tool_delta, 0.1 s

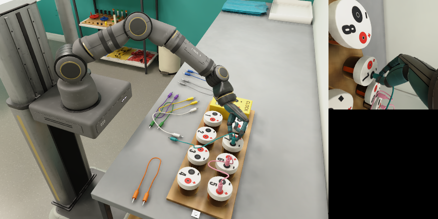R 231 630 620, -26 75 -60, 92 2 -38, 0, tips 13 32 104, 13 50 105, 6 38 53. Base. Camera 730, -1 63 78, 100 1 0

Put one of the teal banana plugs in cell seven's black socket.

R501500503500500500500t503523489i504477489m500500500
